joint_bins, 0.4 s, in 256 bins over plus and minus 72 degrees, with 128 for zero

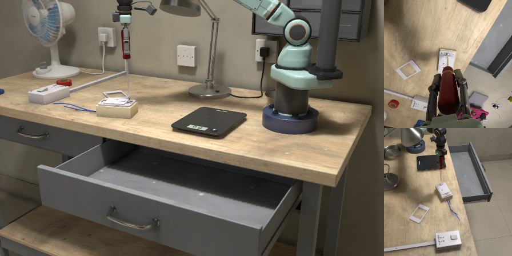R joints 28 53 -7 46 -30 79 4, 460 -239 378, 1 -1 -100, 10 99 -1, 28. Camera 658 1141 617, -27 -90 -35, -96 29 0

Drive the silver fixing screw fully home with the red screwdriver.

128 126 139 131 169 128 179 0
